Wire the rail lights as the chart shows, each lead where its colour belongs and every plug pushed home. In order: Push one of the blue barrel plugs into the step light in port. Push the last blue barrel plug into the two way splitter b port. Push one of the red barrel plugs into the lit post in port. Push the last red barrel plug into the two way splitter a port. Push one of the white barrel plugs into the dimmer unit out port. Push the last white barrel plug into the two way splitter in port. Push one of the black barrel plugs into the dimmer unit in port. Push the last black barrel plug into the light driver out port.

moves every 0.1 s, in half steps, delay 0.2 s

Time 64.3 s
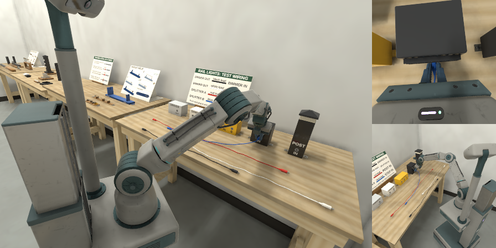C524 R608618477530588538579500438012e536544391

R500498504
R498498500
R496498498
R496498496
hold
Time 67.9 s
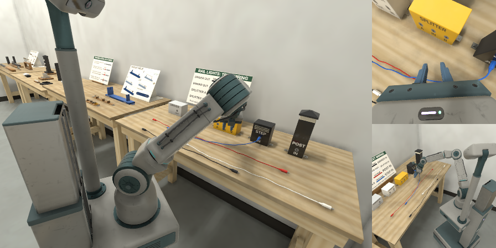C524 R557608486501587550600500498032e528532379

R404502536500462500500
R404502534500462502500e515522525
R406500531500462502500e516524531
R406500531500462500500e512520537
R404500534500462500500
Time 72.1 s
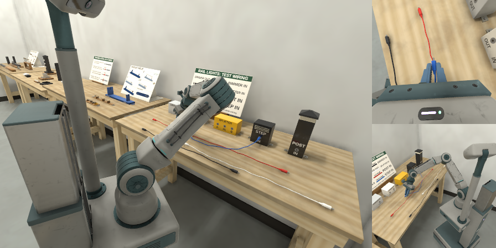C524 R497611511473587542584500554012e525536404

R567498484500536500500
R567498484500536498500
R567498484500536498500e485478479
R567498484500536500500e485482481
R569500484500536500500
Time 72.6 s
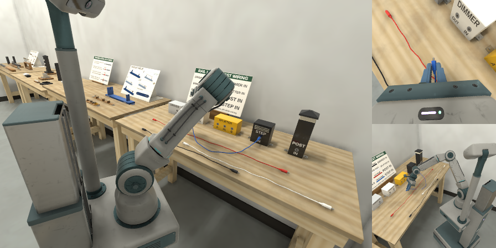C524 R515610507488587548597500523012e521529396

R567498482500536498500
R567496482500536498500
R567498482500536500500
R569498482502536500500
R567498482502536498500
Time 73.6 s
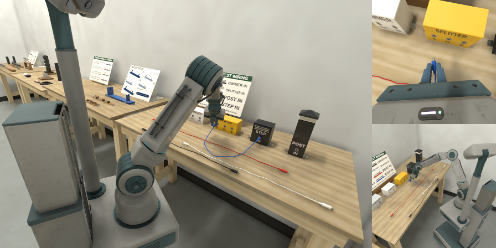C524 R551611498520587546592501460012e511522397

R564524498500532500500
R552526499500520500500
R538522502
R522510501
R508504500
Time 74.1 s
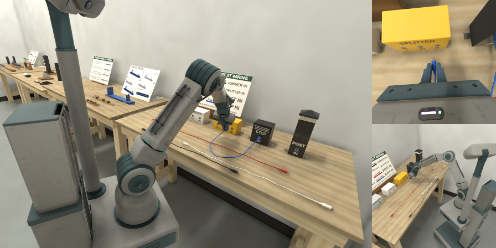C524 R567616497531587539579500438012e513526404

hold
hold
R504500504
R509500510
R511502511
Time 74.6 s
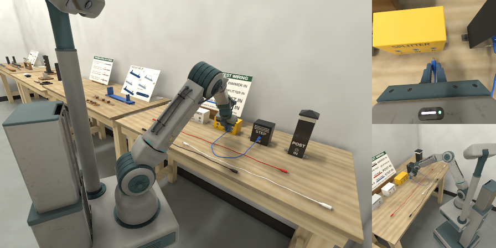C524 R569617497531587539579500438012e514527405

R511502511500502500500
R511500511
R509500514
R509500512
R509500510
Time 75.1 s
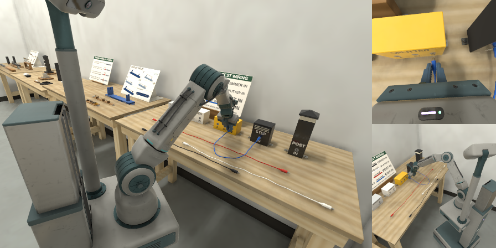C524 R571618500531587539578500438012e516530407

R509500510
R507500512
R509500512
R511500515
R513500515
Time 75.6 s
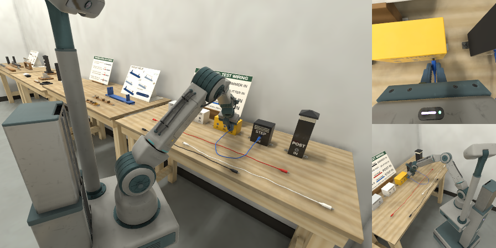C524 R573618503531587538578500438012e518532409

R513500517
R509500516
hold
R505500510
R502500504e504498492
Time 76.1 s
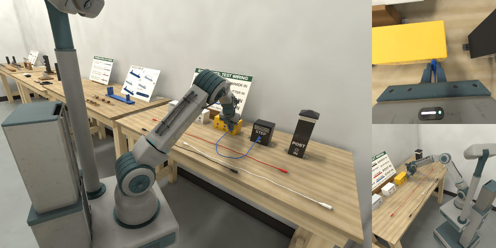C524 R574618504530588538578500438012e519533410

R498500502
R496500498
hold
hold
R498498498
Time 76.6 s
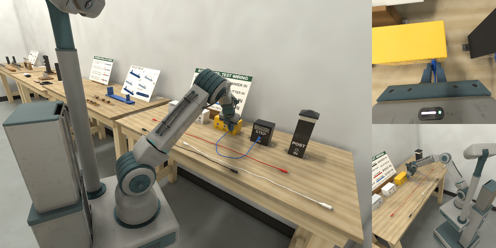C524 R574618504532586539578500437012e519533409

hold
hold
R496498498500498500520
hold
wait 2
R498492496
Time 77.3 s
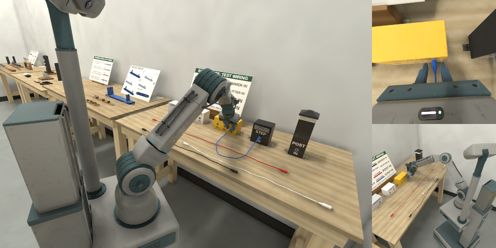C524 R574617504531586539579500438032e519532409

R491476488
R485462477500504500500
R480458463500512500500
R489464451500522500500
R507478440500530500500
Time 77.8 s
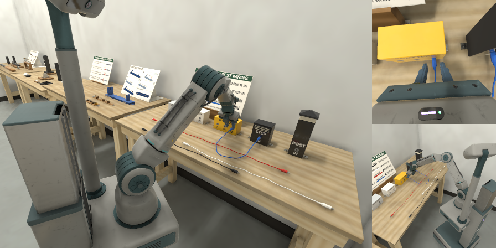C524 R571612500532586539577500436032e514526404

R522490437500534502500
R532496436500534502500
R536498438500536500500
R537500440498536498500
R537500440498536500500
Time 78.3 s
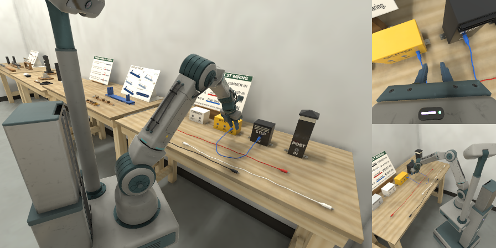C524 R576607484541587528556501417032e506520401

R539500440500536500500
R539502440500536500500
R539502440500534500500
R538500438500534498500
R536500438500536498500
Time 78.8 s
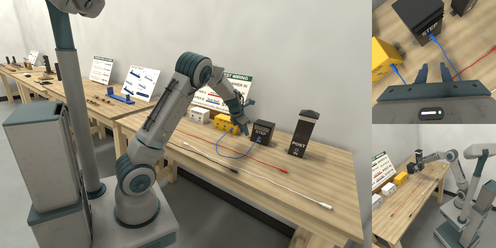C524 R586608467548587513525500403032e504519401

R535502440500536500500e510504497
R537502440500536500500
R538502438500536500500
R535502440500534500500
R535504440500534500500
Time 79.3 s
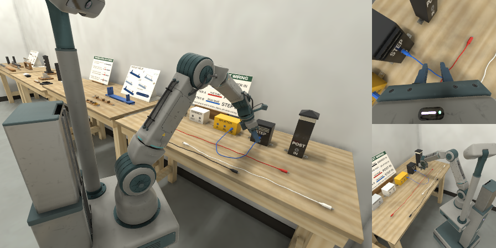C524 R597608449550587495488500401032e506520401

R534506438498536500500
R535510440498536500500
R533514442500536500500
R533518442500536498500
R533522442500534498500
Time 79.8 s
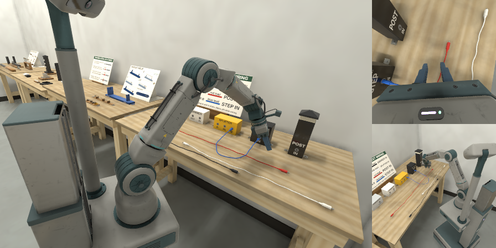C524 R605610434545587480460500409032e512524402

R529524448500528500500
R526522456500518500500
R516516471
R505508488
hold
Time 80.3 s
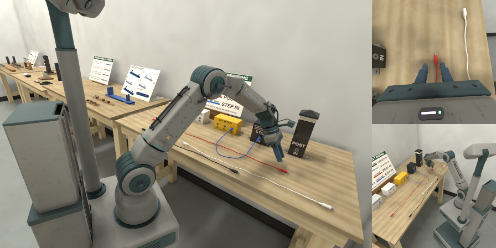C524 R613616420539587469438500421032e518529403

R500500500
hold
R504508498
R508520496
R510532491
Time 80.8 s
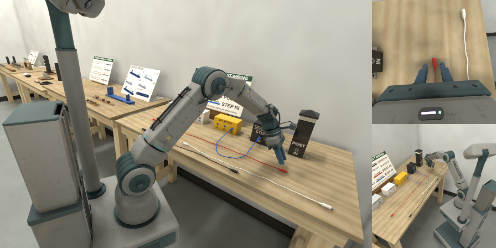C524 R613617419539587469438500421032e518529403

R512538491e520516497
R510536491
R508528494
R504518498
hold
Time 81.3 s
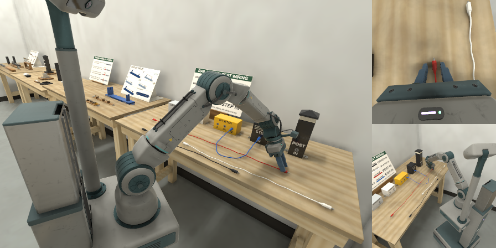C524 R616626417539587469438500421032e522533403

hold
R500498500500500500468
hold
hold
hold
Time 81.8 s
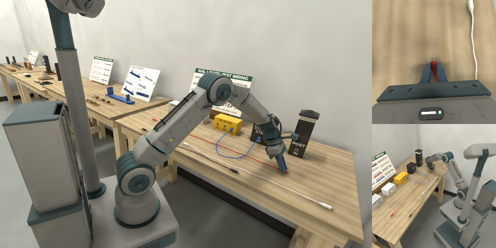C524 R616627417539587469438500421012e523533403

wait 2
R502484502500496500500
R504468506500492500500
R506464508500480500500
R509472510500470500500
R511474509500464500500
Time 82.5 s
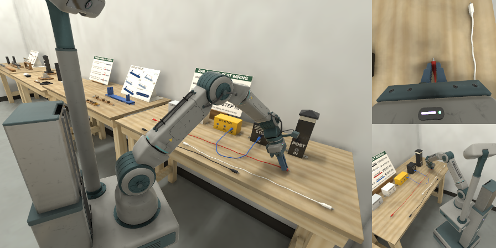C524 R617623418541587471442500418012e521531401

R513474511500462500500
R513476513500462500500
R513478513500462500500
R515478515500462500500
R515480517500464502500
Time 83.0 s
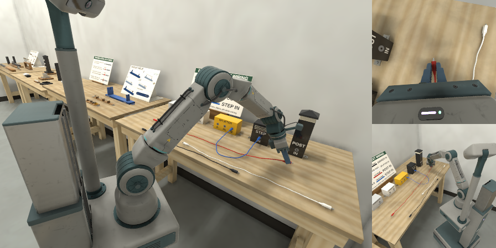C524 R620616421548586486473500404012e520527393

R517484519500464502500
R519488521500462500500
R519490523502462500500
R519492523502462500500
R521496521500462500500
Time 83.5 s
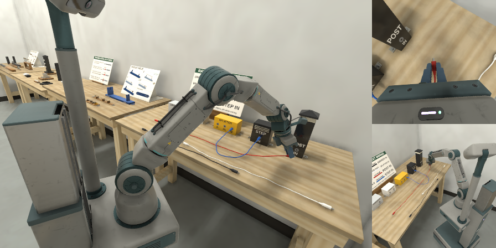C524 R624611426550587504508500400012e523528385

R519498523500464500500e532528464
R519502523500464500500e534532466
R519504521500462500500
R519508521500462500500
R519510521500462502500
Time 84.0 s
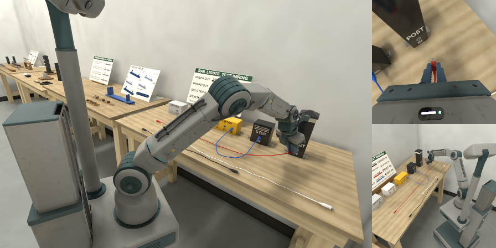C524 R630611432546587521542500409012e532536377

R519512519502462502500
R517514519502464500500
R515516517500466500500
R515518517500468500500
R519522517500480500500
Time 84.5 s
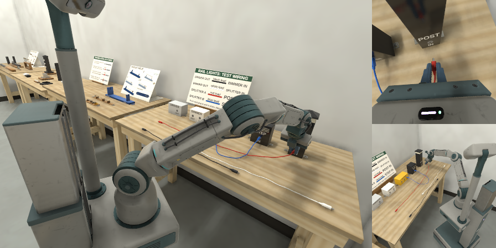C524 R635614438535587535571500429012e541548372

R521524515
R513516513
R506506504
hold
hold
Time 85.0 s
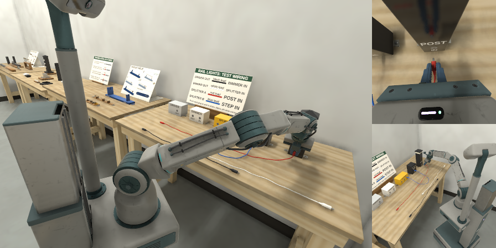C524 R639619442531587539579500438012e546556375

hold
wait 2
R504498506
R509498510
R511500511
R513500511
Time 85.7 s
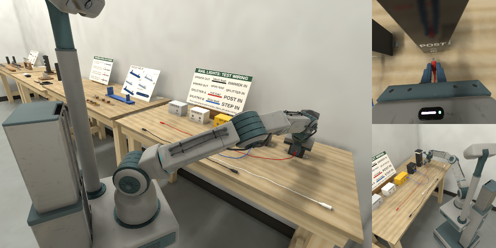C524 R640618442531587539578500438012e546558377

R513500511
R511500511
R509500512
R509498510
R507500512
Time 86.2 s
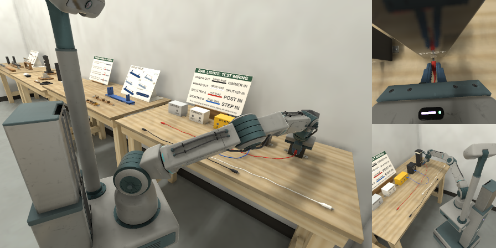C524 R643618445531587539578500438012e548562382

R507500512
R509500514
R511500515
R511500517
R513500519
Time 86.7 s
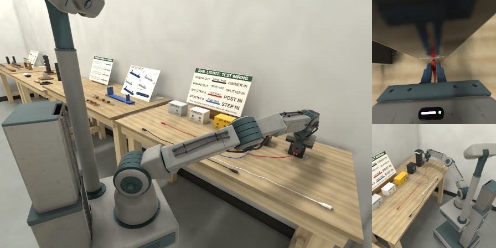C524 R645618447530587538579500438012e549566386

R511500517
hold
R507500512
R502500508
R500500504
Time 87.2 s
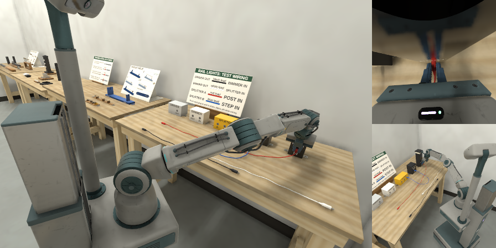C524 R645618448529588538578500438012e549567388

R498500502
R498500502
R498500502
R498500500
hold
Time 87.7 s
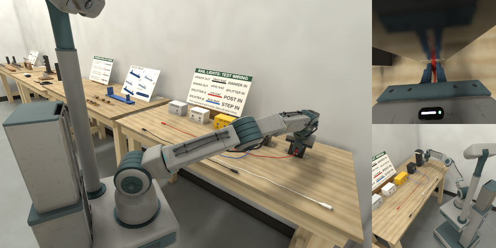C524 R645618448531587539578500438012e548565386

hold
R498500502500500500521
hold
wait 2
R498490494
R491474488
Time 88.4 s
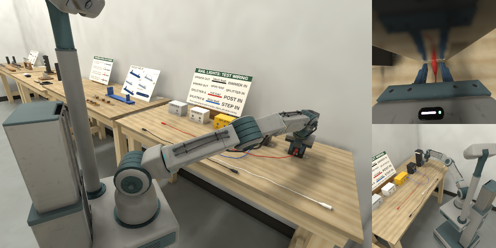C524 R645618448531587539578500438033e548565386

R479460481500498500500
R466456472500492500500
R449462481500488500500
R426476506500482502500e473448449
R410490533500476502500e474454461
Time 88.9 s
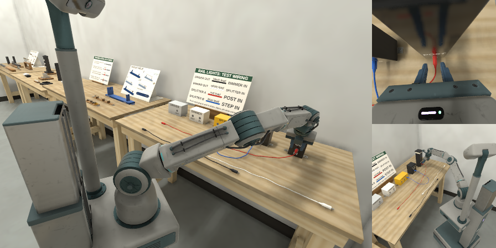C524 R640610443530587540580499441033e544553377

R404498546500474500500
R403500552500474500500
R403500556500474502500
R405502554500474502500
R405500552500472502500
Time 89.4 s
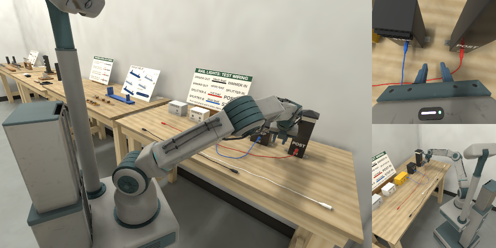C524 R615608454521587546591499459033e537542371

R405500550500474502500
R405500552500474500500e488486503
R405502552500474500500
R405502552500474502500
R405500552500474502500
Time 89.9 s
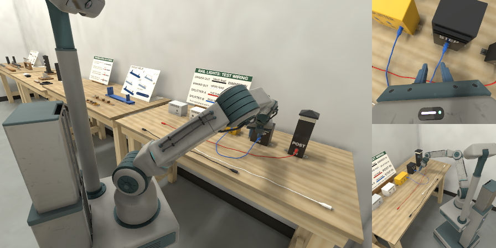C524 R589608468509587549599500483033e533537371

R403500552500474500500
R405500552500474500500
R405500552500474500500
R405502552500474502500
R403500552500474502500
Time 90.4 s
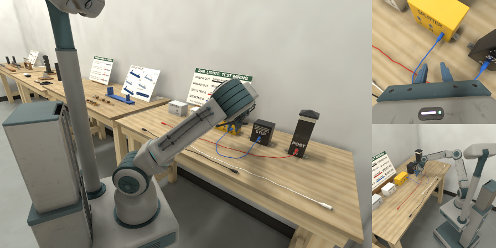C524 R563608482497587550600500507033e530534378

R405500552500474500500e502506534
R405500550500472500500e502508536
R405502550500474500500e498508542
R405502552500474500500e495508546
R405500552500474500500
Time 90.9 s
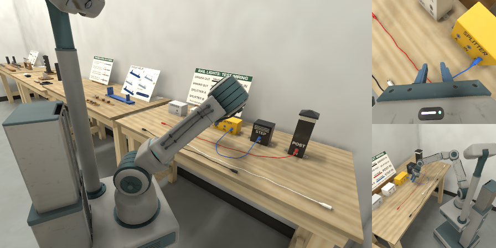C524 R537609496484587547595500532033e529535388

R405500550500474502500
R405500550500474502500
R405500550502474500500
R405500550502474500500
R405502550500474500500
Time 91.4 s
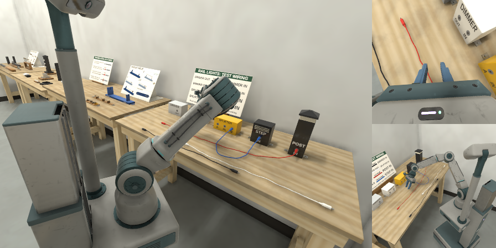C524 R508609512472587541583500556033e527538403

R407506549500474500500
R407512547500474500500
R410520545500476500500
R416528543500478500500e482540569
R430528536500482500500e483538557
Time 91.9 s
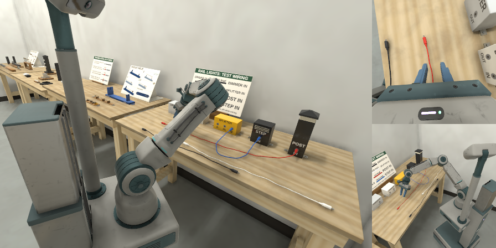C524 R485611524464587534568500573033e521544422

R449524527502490502500e482524541
R469516516502496500500e487512523
R486508507e495504510
hold
hold
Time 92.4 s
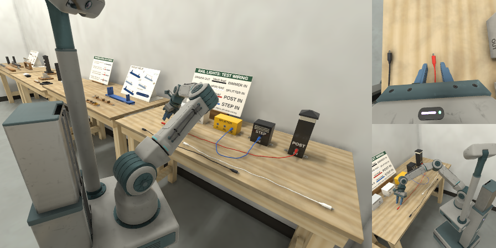C524 R471617532460587530560500580033e517550432

hold
R494510502
R488522507
R486532509
R488534509500498500500
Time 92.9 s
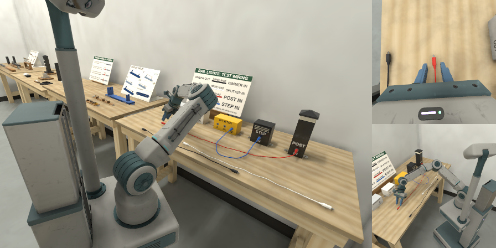C524 R469620533460587530560500580033e517551433

R490530507
R494522504
R496510502
hold
R500500500
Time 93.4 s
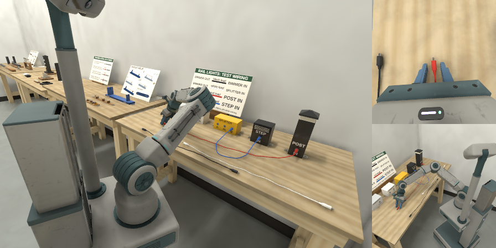C524 R468626534460587529559500581033e516554436

R500500498500500500468
hold
R500498500
hold
hold
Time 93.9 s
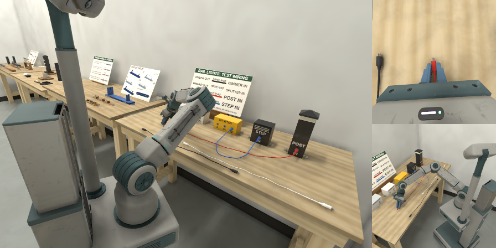C524 R468626534460587529559500581011e516554436

R500500500
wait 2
R506478498500506500500
R514456495500512500500
R526444493500522500500
R536448492500532500500
R547456487500536500500
